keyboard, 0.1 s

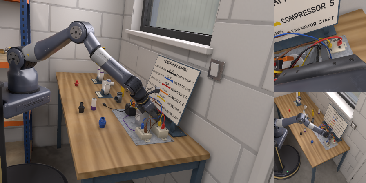R 150 442 1020, 61 76 24, 38 -1 -92, 11. Base. Camera 517, 4 30 95, 99 -12 0

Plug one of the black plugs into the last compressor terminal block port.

> x11
